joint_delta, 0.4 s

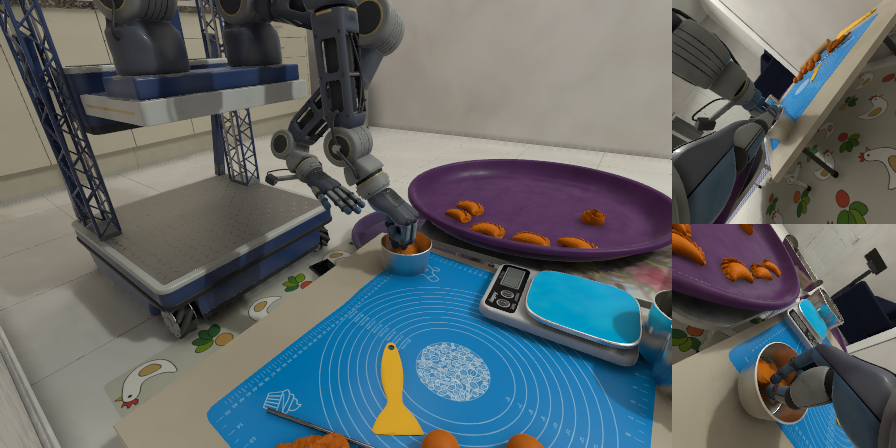R joints -21 79 -5 95 11 -29 6, 719 13 42, -1 0 -100, 100 8 -1, 0, tips 15 32 105, 18 45 105, 5 37 63, -9 34 56. L joints 9 97 17 126 -8 -96 -26, 537 24 43, 35 -7 -93, -92 16 -36, 22, tips 47 -87 63, 22 -118 85, 3 -126 90, -15 -122 82. Torso joints 217. Camera 1010 -512 391, -58 68 -45, 77 63 -5

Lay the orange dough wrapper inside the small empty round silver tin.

R500522500471503508499500t501502500i500499499m500500499r500500500 L500500500500500501500500t500500500i500498497m500497496r500500500
